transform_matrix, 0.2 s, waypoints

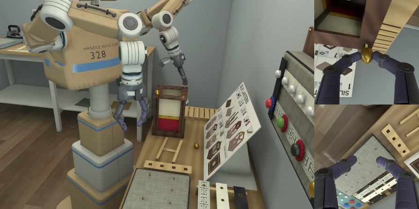R 481 -237 251, -1 0 -100, 29 96 0, 36, tips 0 -26 146, 0 26 146. L 360 245 240, 26 28 -92, -72 69 0, 18, tips 0 18 145, 0 -16 145. Base. Camera 988 -738 668, -57 70 -43, 77 64 3
right matrix: -0.958 0.287 -0.006 0.481 0.287 0.958 0.001 -0.237 0.006 -0.001 -1.000 0.251; gripper: 0.036; thumb: 0.000 -0.026 0.146; index: 0.000 0.026 0.146
left matrix: -0.637 -0.724 0.265 0.360 -0.666 0.689 0.285 0.245 -0.389 0.005 -0.921 0.240; gripper: 0.018; thumb: 0.000 0.018 0.145; index: 0.000 -0.016 0.145
base: 0.000 0.000 0.000

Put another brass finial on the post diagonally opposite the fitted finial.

right matrix: -0.958 0.287 -0.007 0.481 0.287 0.958 0.000 -0.237 0.006 -0.002 -1.000 0.251; thumb: 0.000 -0.027 0.146
left matrix: -0.637 -0.724 0.264 0.359 -0.666 0.689 0.285 0.244 -0.388 0.005 -0.921 0.235; gripper: 0.003; thumb: 0.000 0.004 0.139; index: 0.000 0.005 0.136
